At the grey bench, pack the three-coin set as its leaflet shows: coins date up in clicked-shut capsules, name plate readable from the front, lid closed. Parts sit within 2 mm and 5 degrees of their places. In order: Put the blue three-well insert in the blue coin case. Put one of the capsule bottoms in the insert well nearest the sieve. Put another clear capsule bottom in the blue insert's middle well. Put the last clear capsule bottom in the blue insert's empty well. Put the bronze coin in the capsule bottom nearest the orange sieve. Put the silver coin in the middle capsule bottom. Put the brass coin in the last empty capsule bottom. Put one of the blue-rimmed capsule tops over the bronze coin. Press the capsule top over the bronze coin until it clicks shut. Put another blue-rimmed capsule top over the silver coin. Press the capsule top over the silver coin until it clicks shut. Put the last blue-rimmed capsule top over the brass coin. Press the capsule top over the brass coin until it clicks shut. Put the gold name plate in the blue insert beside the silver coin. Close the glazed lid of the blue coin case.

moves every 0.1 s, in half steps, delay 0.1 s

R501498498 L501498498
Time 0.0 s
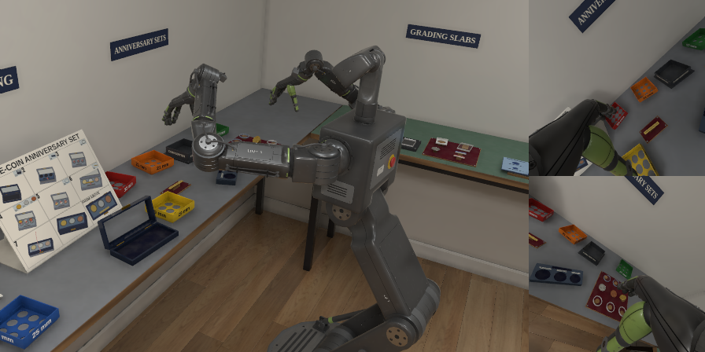C527 R528670742500600500416500555096t515488623i521606624m504606625r487607622l472604602e607664750 L441665666499600500583500444096t515512623i521394624m504394625r487393622l472396602e469653584

hold
Li501500500r500511501l500502501
Li502500500m501500500r500542494l502524507
Lm502500500r502564467l506554496
Li502500500r503553448l507562468
L502498496r502525453l504539454
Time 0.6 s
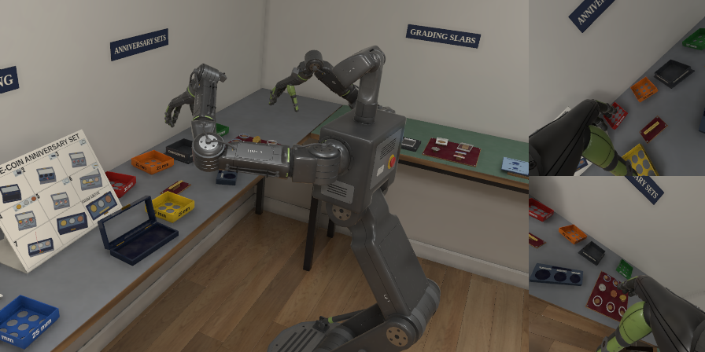C527 R528670742500600500416500555096t515488623i521606624m504606625r487607622l472604602e607664750 L441665666500600500583500444096t515512623i523395624m505394625r488435615l474421609e469653584

Ll501513464
Lr500500492l501500485
Ll501500497
Lr500500498l501500498 B503497496
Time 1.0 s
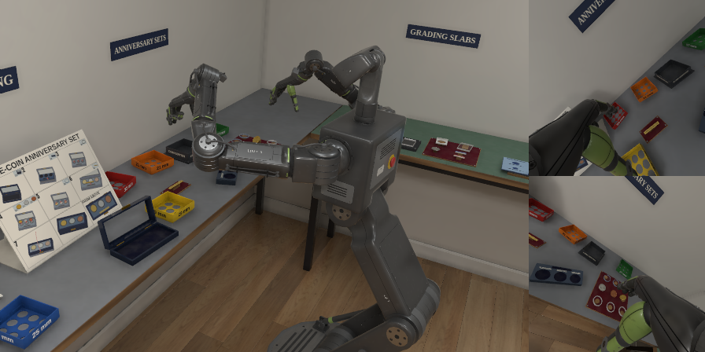C527 R528670742500600500416500555096t515488623i521606624m504606625r487607622l472604602e607664750 L441665666500600500583500444096t515512623i524395624m506394625r490460568l478461564e470653584

B510488486
Ll500500498 B520477472
Ll500500498 B529466459
B534459450
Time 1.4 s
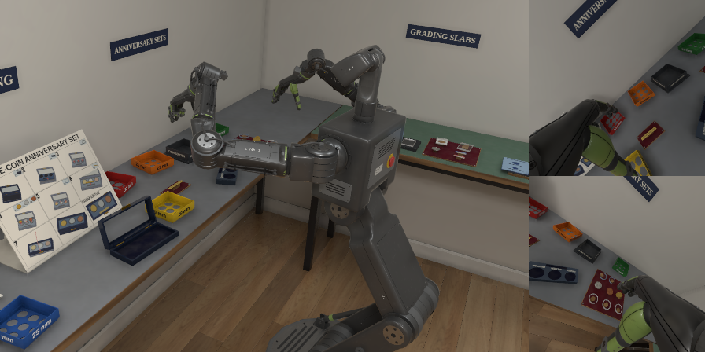C527 R532669748500600501419500558096t515488623i521606624m504606625r487607622l472604602e612664756 L442664675500600501581501441096t515512623i524395624m506394625r490460566l479461562e467653596

B537454446
B537455446
B534459451
B528466459
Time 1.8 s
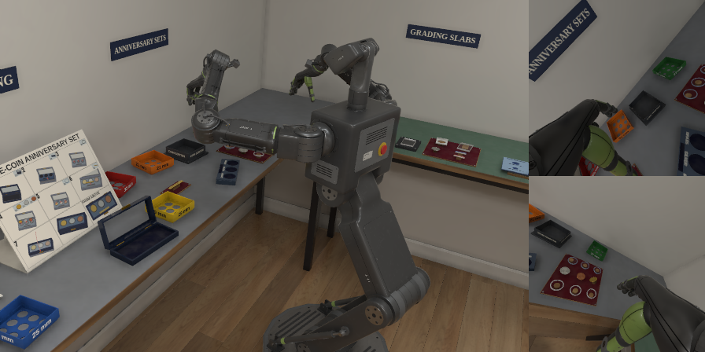C527 R551670783500600499429501570096t515488623i521606624m504606625r487607622l472604602e631664774 L451665725500600500571500429096t515512623i524395624m506394625r490460566l478461560e463653639

B520476471
B510488484
hold
hold
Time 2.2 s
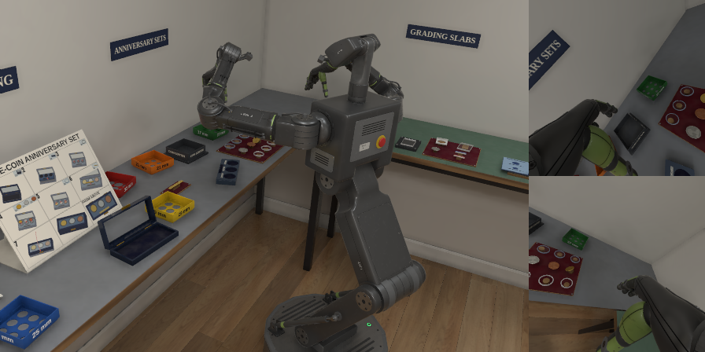C527 R565670800500600499435500576096t515488623i521606624m504606625r487607622l472604602e643664784 L461665751499600499564500423096t515512623i524395624m506394625r490460566l478461560e464653663

hold
hold
hold
hold
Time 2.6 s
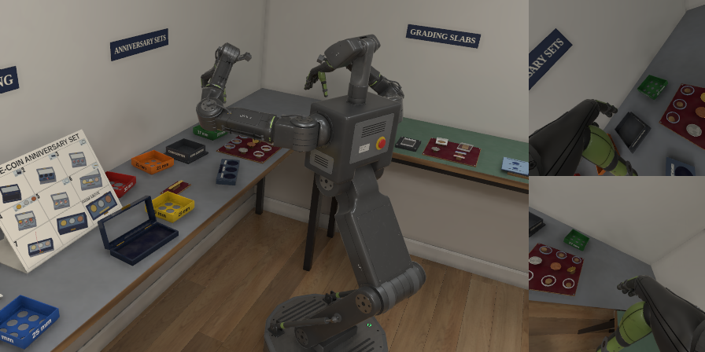C527 R564669797500600500435500576096t515488623i521606624m504606625r487607622l472604602e643664783 L460665748500600500564501423096t515512623i524395624m506394625r490460566l478461560e464653663

hold
hold
hold
L501502494500502500500t500499500i500501500m500501500
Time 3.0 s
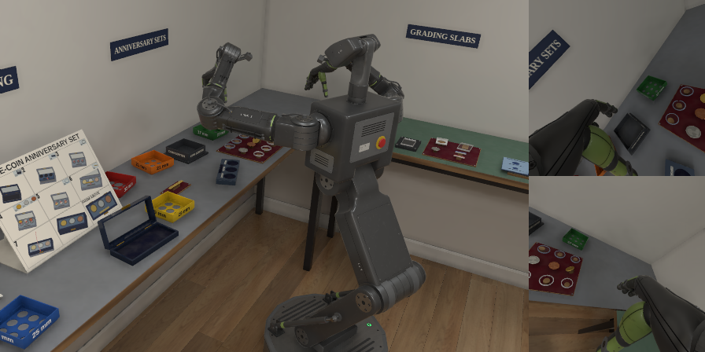C527 R565670798500600500435500576096t515488623i521606624m504606625r487607622l472604602e643664783 L460665750499600500564500423096t515512623i524395624m506394625r490460566l478461560e464653664

L509520486500510500500t500495501i500505501m500505500
L517542475500522500500
L521552466500542500500t500496501m501500500
L520552463501558498500m500502500
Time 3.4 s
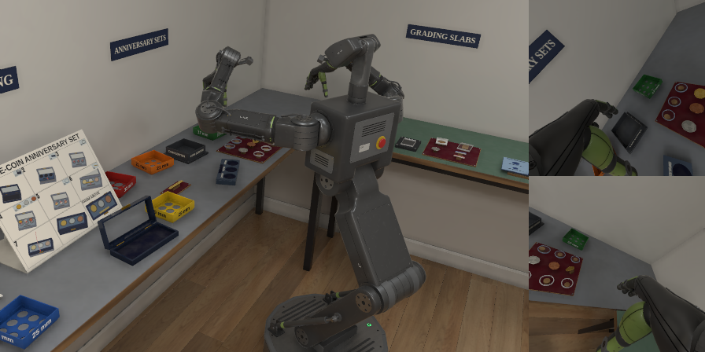C527 R565670798500600500435500576096t515488623i521606624m504606625r487607622l472604602e643664783 L462669747499600500557500418095t515508624i524399625m506398625r490460566l478461560e463656660

L518548467501566498500
L517542470501568498500
L517536475500568500500m500501500
L515534478500568500500
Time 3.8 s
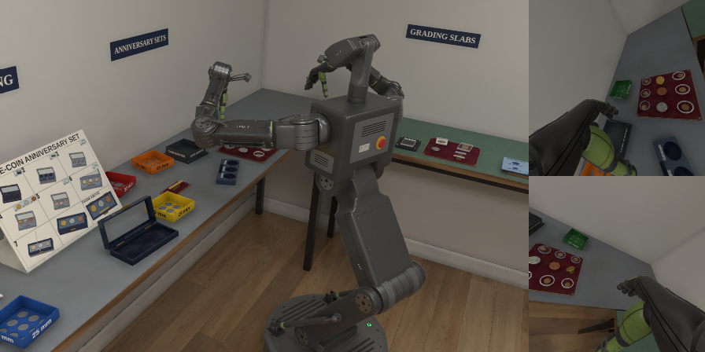C527 R565669798500600500435500576096t515488623i521606624m504606625r487607622l472604602e643664783 L466680741500600500515500401092t515507624i524399625m506399625r490460566l478461560e461665649

L514534480500568500500
L513534477500568500500
L513532477500568500500
L513530477501568498500
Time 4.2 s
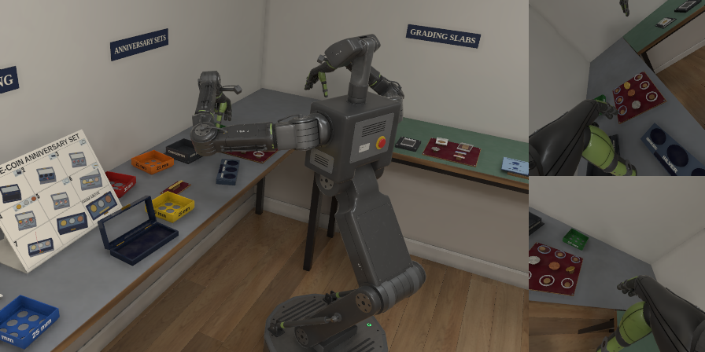C527 R565670798500600500435500576096t515488623i521606624m504606625r487607622l472604602e643664783 L469688736500600500465500406092t515507624i524399625m506399625r490460566l478461560e461670646

L514532480501568498500e505510522
L514532480500570500500
L516534477499570502500
L517536475500568500500
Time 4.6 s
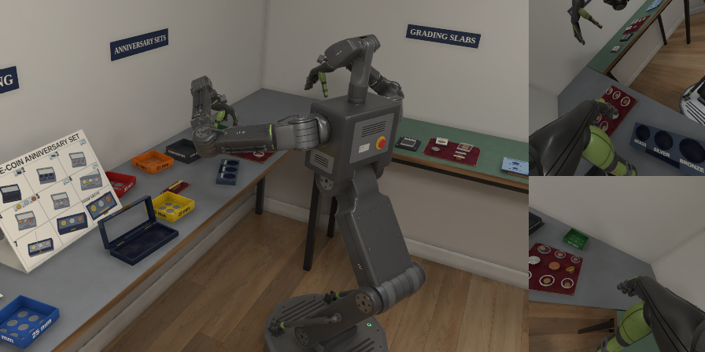C527 R565670798500600500435500576096t515488623i521606624m504606625r487607622l472604602e643665783 L472695732500600500424500435092t515507624i524399625m506399625r490460566l478461560e462673650

L518540473500568500500
L518546471500566500500
L521558466500560500500
L522568464500552500500
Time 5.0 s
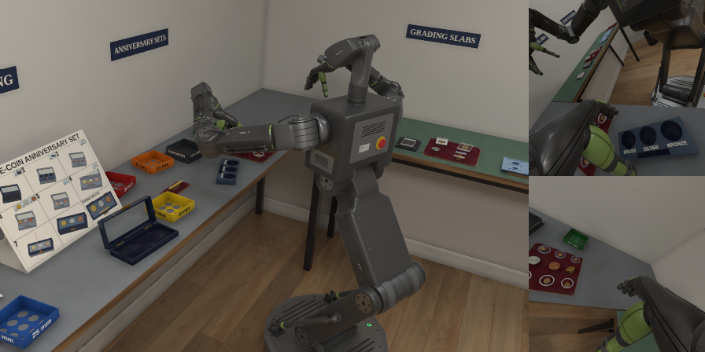C527 R565670798500600500435500576096t515488623i521606624m504606625r487607622l472604602e643665783 L475704727500600500402500480092t515507624i524399625m506399625r490460566l478461560e464676656

L515562474500532500500
L508550488
L502532496e502506496
L501518498
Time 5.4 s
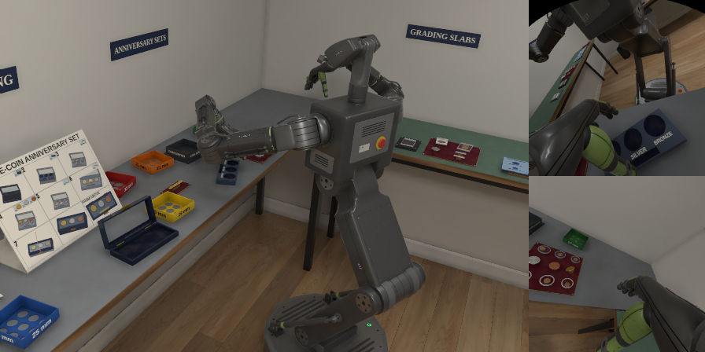C527 R565670798500600500435500576096t515488623i521606624m504606625r487607622l472604602e643665783 L478717722500600500400500505092t515507624i524399625m506399625r490460566l478461560e466682656

hold
L501500498
L501498498
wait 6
L502496496
hold
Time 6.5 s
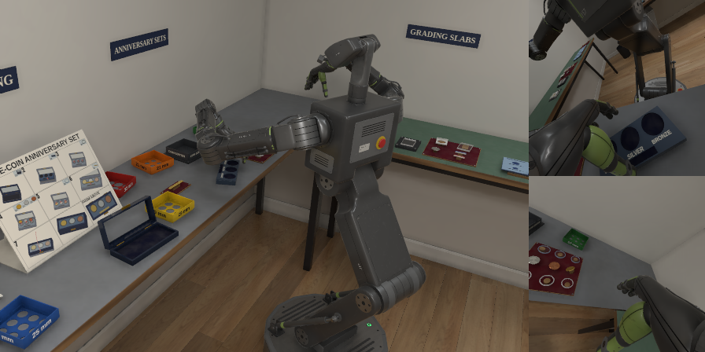C527 R565670798500600500435500576096t515488623i521606624m504606625r487607622l472604602e643664783 L478720722500600500400500504092t515507624i524399625m506399625r490460566l478461560e466682655

hold
hold
L493518497
L487536494
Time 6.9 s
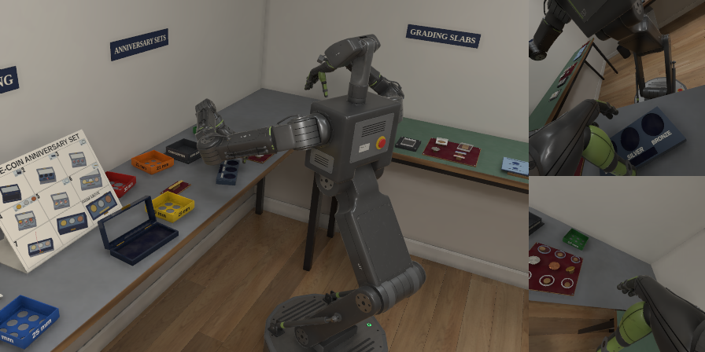C527 R565670798500600500435500576096t515488623i521606624m504606625r487607622l472604602e643664783 L478720722500600500400500504092t515507624i524399625m506399625r490460566l478461560e466682655

L491544496
L497538496
L501528498
L501518498
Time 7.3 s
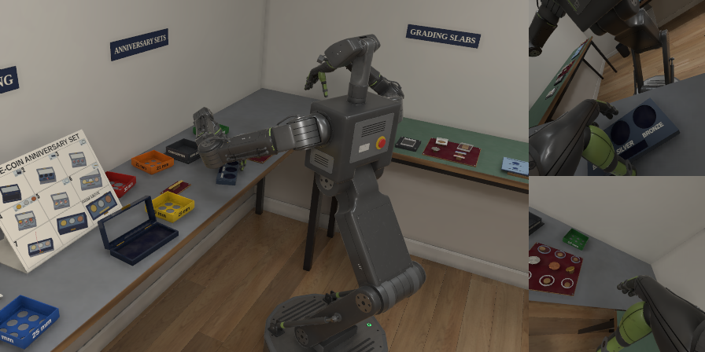C527 R565670798500600500435500576096t515488623i521606624m504606625r487607622l472604602e643664783 L476729722500600500400500504092t515507624i524399625m506399625r490460566l478461560e467685655

L501510498
L501504498
hold
hold
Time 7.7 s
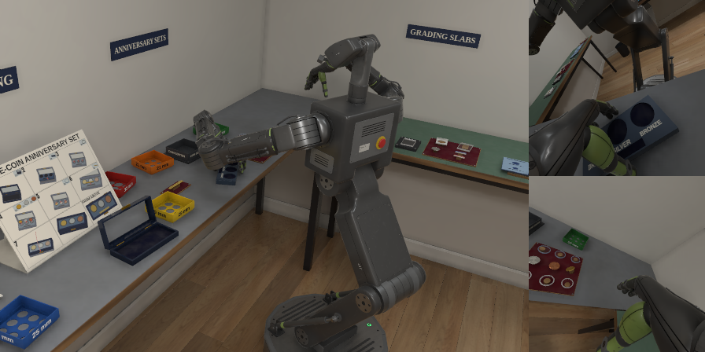C527 R565670798500600500435500576096t515488623i521606624m504606625r487607622l472604602e643664783 L476731722500600500400500504092t515507624i524399625m506399625r490460566l478461560e468686655

Lt500494500i500506500m500506500
Lt500488500i500512500m500512500
Lt500488500i500512500m500512500
Lt500490500i500510500m500511500
Lt500496500i500500501m500501500l501500499
